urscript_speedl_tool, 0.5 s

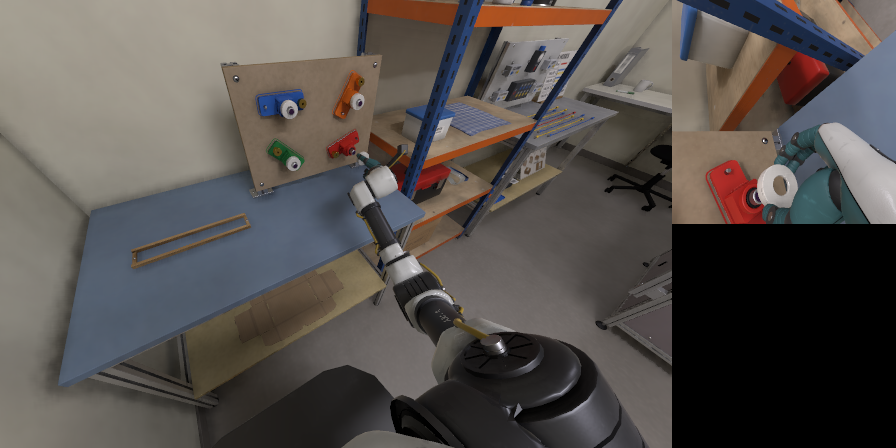R 117 416 720, -52 0 85, 66 64 40, 39, tips 15 19 124, 24 73 125, 7 74 125, -10 43 55, -22 42 51. Base. Head -30 42. Camera 1383, 3 72 69, 100 -4 0

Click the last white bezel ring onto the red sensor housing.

speedl(in_tool([-0.009, -0.001, 0.101, -0.01, 0.01, 0.00]), a=5)
rq_move(190)
set_thumb([0.000, 0.000, 0.000])
set_index([0.000, 0.000, 0.000])
set_middle([0.000, 0.000, 0.000])
set_ring([0.000, 0.000, 0.000])
set_little([0.000, 0.000, 0.000])
set_base([0.000, 0.000, 0.000])
set_head([0.00, 0.00])
